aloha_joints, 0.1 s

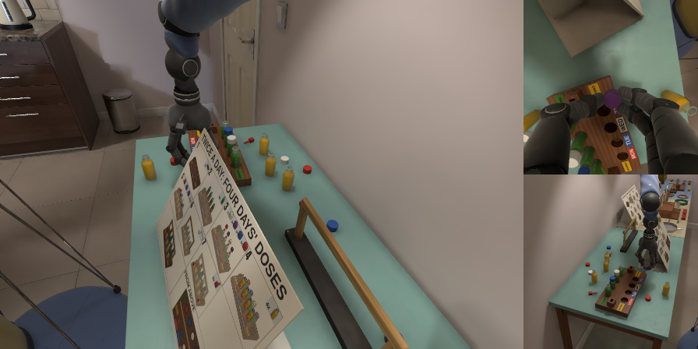R joints 98 31 -117 124 -67 -7 44, 574 -105 109, -1 0 -100, -72 70 1, 18, tips 0 -21 175, 15 20 177, -15 20 177. Torso joints 757. Camera 337 -680 543, 51 59 -62, 79 -62 6
[1.712, 0.542, -2.040, 2.171, -1.173, -0.115, 0.774, 0.12, 0.000, -0.021, 0.175, 0.015, 0.020, 0.177, -0.015, 0.020, 0.177, 0.757]

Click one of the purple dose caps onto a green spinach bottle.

[1.752, 0.534, -2.028, 2.090, -1.179, -0.042, 0.712, 0.02, 0.000, -0.002, 0.167, 0.015, 0.005, 0.172, -0.015, 0.005, 0.172, 0.758]
